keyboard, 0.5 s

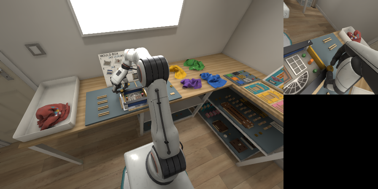R -168 586 579, -1 100 2, -75 0 -66, 10, tips 24 44 154, 25 89 156, 9 62 103, -14 57 92, -30 56 83. Base. Camera 669, 0 74 68, 100 0 0

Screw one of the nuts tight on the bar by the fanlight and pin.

> r1 q5 thumb 0 1 1 index 0 0 1 middle 0 0 1 ring 0 0 1 little 0 0 1
